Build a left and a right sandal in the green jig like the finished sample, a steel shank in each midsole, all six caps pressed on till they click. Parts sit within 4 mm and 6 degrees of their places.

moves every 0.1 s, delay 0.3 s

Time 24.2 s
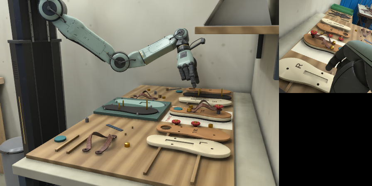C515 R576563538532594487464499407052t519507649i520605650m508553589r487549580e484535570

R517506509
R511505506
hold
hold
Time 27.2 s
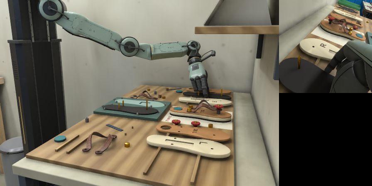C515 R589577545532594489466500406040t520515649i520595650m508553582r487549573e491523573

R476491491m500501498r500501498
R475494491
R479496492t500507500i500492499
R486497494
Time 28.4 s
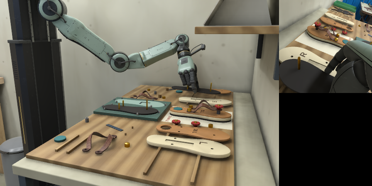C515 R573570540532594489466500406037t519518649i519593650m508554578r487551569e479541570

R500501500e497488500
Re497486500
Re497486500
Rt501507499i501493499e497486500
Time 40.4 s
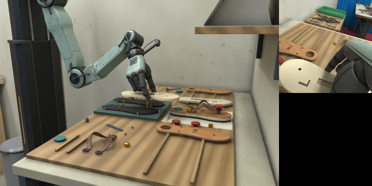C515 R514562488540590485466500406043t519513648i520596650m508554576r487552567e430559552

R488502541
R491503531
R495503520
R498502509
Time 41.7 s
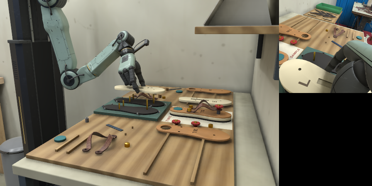C515 R506564514540591486467500406043t519513648i520596650m508554576r487552567e419562561

R500505500
R500506500
R499506500
R499505500
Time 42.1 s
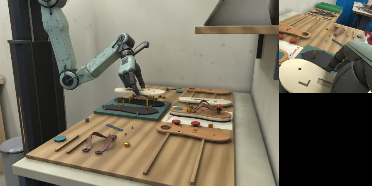C515 R506566514540591486467500406043t519513648i520596650m508554576r487552567e417562561

R500505500
R500506500
R501507500
R501498500
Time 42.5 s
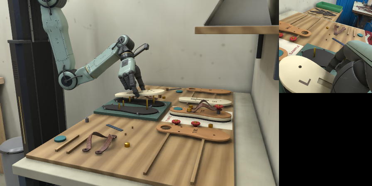C515 R505568514540591486467500406043t520513648i520596650m508554576r487552567e416562561

hold
R501498500
hold
hold
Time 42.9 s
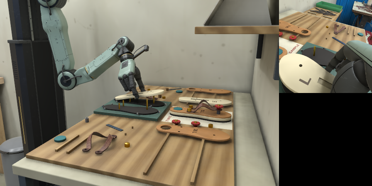C515 R505569514540591486467500406043t520513648i520596650m508554576r487552567e416563561

hold
R500494500
R499488500
R498487500
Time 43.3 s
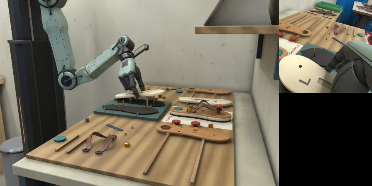C515 R505569514540591486467500406043t520513648i520596650m508554576r487552567e416563561

R498489500
R500493500
hold
R500500500
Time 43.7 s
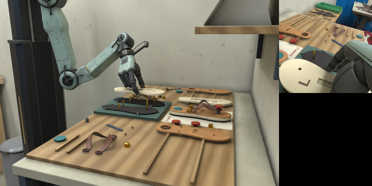C515 R505563514540591486467500406043t520513648i520596650m508554576r487552567e418562561

hold
hold
R501501500500500502500
R502502499500500503500
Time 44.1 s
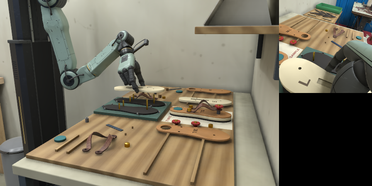C515 R505563514540591486467500406043t520513648i520596650m508554576r487552567e419562561

R501503499501500503500
R500504500
R500505500
R500506500
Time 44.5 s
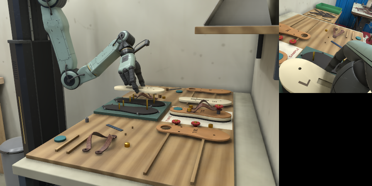C515 R505564514537592486467499406043t520513648i520596650m508554576r487552567e420562561

R500505500
R500505500
R500505500
R499505500
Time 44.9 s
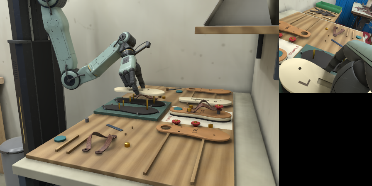C515 R505566514536592487467500406043t520513648i520596650m508554576r487552567e419562561

R500505500
R500506500
R500506500
R500505500
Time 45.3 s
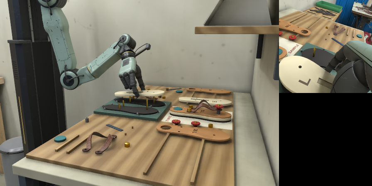C515 R505568514536592487467500406043t520513648i520596650m508554576r487552567e418562561

R500505500
R500505500
R500505500
R500506500
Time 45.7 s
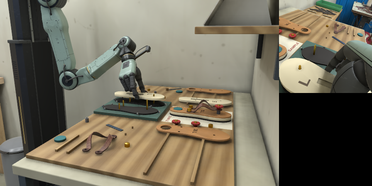C515 R505571514536592487467500406043t520513648i520596650m508554576r487552567e417562561

R500506500
R499505500
R499505500
R500504500
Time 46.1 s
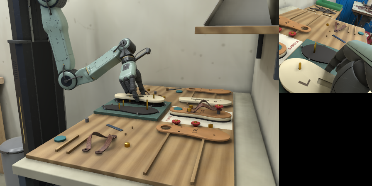C515 R505574514536592487467500406043t520513648i520596650m508554576r487552567e415563561

R500502500
R500501500
hold
hold
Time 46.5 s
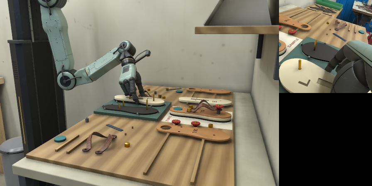C515 R505576514536592487467500406043t520513648i520596650m508554576r487552567e414563561

R500499500t501510500i500490500
Rt500504500i500496500
Rt500499500i501500500
Ri501500500
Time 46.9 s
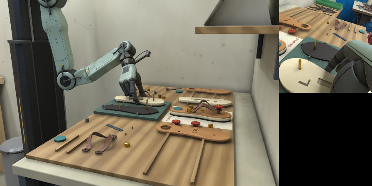C515 R505576514536592487467500406043t520513649i519596650m508554576r487552567e414563561

Rt500499500i500501500
R500498500
R501492500t500499500i500501500
R504485500t500498500i500502500
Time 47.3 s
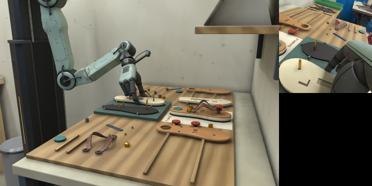C515 R505576514536592487467500406045t520511649i520598650m508554576r487552567e414563561

R514478501t500495500i500506500m500499503r500499502
R525474502500500501500t500496500i500506500m500499507r500497507
R538475502m500500507r500497508
R546480502500501501500i500502500m500500507r500498508
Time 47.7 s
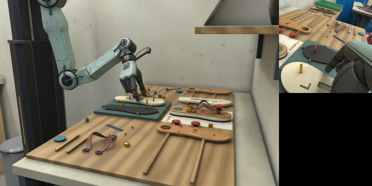C515 R510568514536592487467500406051t520508649i519602650m508553578r487551569e420562561

R550486502501501501500m500500507r500499505
R551490503r500500503
R552493503500500500500r500500502
R552496503500500500500
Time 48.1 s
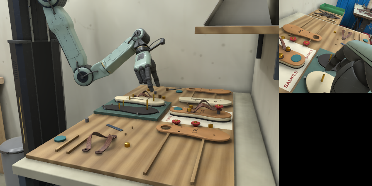C515 R530560516534593487466500406053t520507649i519605650m508553587r487548578e442555559

R552499503m499500501
R552502502501500500500
R548505502
R543507502500500500500
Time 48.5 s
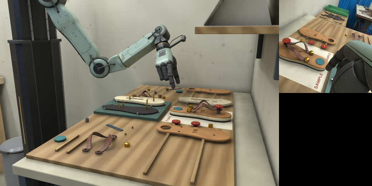C515 R554559517533594487465499406053t520507649i519605650m508553589r487548579e461544559

R538510502
R534513502
R529516502501499500500
R520517501
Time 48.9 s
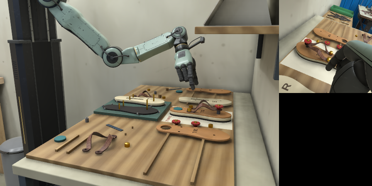C515 R571561518532594487465499406053t520507649i519605650m507553590r487548579e476530560

R510516500
R503510500
R500503500500500499500
hold
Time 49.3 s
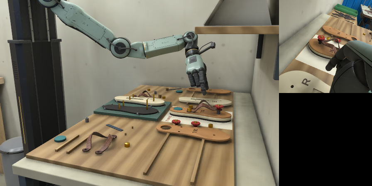C515 R580568519531594488465499406053t520507649i519605650m507553590r487548579e483522560

hold
R501508500
R501516500
R500518500
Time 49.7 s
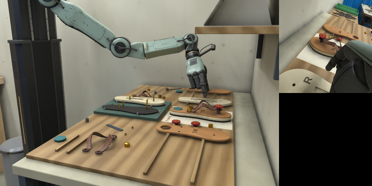C515 R580569519532594488465500406053t520507649i519605650m507553590r487548579e483522560

R500517500
R499512500
R499507500t500502500i500499500
R500504500t500505500i500495500
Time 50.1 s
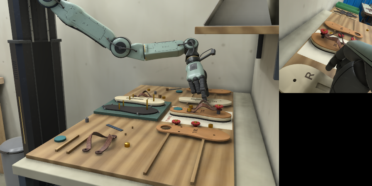C515 R580577519532594488465499406053t520507649i519605650m507553590r487548579e483522560

R500502500t500505500
Rt499505500i500495500
Rt499505500i500495500
Rt500504500i500495500
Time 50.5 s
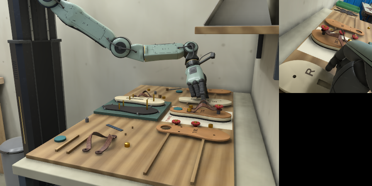C515 R580579519532594488465499406047t520511649i519601650m507553590r487548579e483522560

Rt500501500i500499500
Rt501504500i501496500m501500499r500500499
Rt501509500i501492500m501500496r500500496
R500499500t501510499i501490499
R499492500t500510499m500500496r500500496
R497484499t500511499i501489499m500500496r500500497
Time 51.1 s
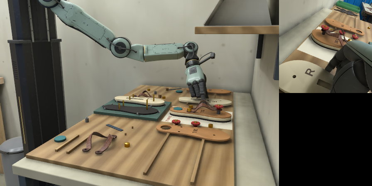C515 R580579519532594488465500406042t520514649i520598650m508553588r487548578e483522560

R489480496m500500496r500500497
R482478493m500500496r500501497
R476479491
R469482489m500500496r500501497
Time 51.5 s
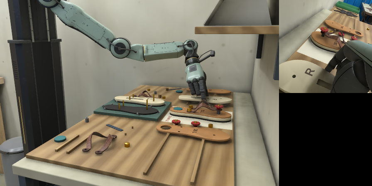C515 R579574519532594488465500406042t519514649i520597650m508553583r487548574e481525559

R464486487500500500500
R459488485m500501497r500501497
R454489483
R451492481
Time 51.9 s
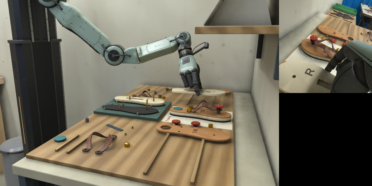C515 R567565514532594488466500406042t519514649i520597650m508553578r487550570e471536557

R450494481m500500499r500501499
R450495482
R450496482
R450498481
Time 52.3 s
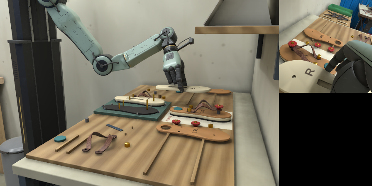C515 R547561506533594488466500406042t519514649i520597650m508554576r487550568e456547554

R450500481500501501500
R450501481
R451502482
R454503483
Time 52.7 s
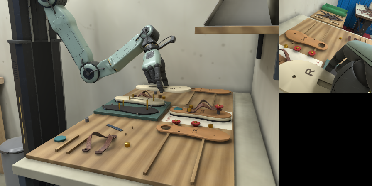C515 R522559497533594488466500406042t519514649i520597650m508554576r487551567e441555552

R459505485
R469507489
R480508493
R490506496
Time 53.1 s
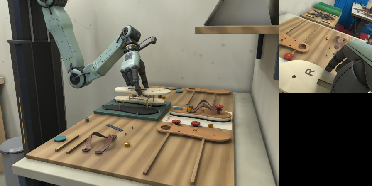C515 R504560490533594489466501406042t519514649i520597650m508554576r487551567e426560552

hold
hold
R500500500
R499502500500501501500
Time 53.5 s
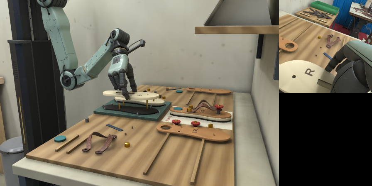C515 R496563487532594488465500406042t519514649i520597650m508554576r487551567e421561553

R499504500
R500505500499501501500
R500505501
R500505501
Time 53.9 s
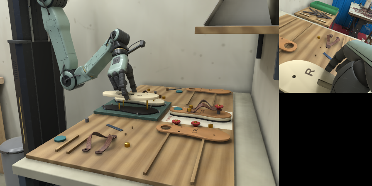C515 R496563487531594488464500407042t519514649i520597650m508554576r487551567e421561553

R500505500
R500506500
R500506500
R500505500
